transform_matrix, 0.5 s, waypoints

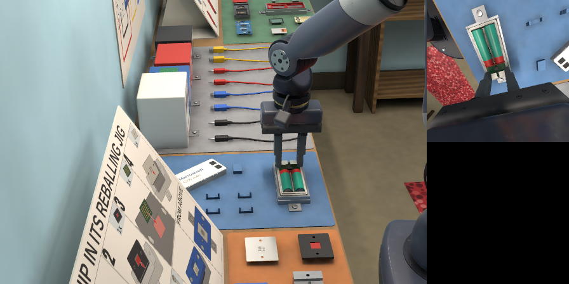R 336 -205 34, 1 0 -100, 99 11 1, 31. Camera 349 830 695, 11 -85 -51, -99 -11 -4
matrix: -0.114 0.993 0.007 0.336 0.993 0.114 -0.001 -0.205 -0.002 0.007 -1.000 0.034; gripper: 0.031

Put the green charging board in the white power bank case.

matrix: -0.115 0.993 0.003 0.337 0.993 0.115 0.003 -0.205 0.003 0.003 -1.000 0.034; gripper: 0.062
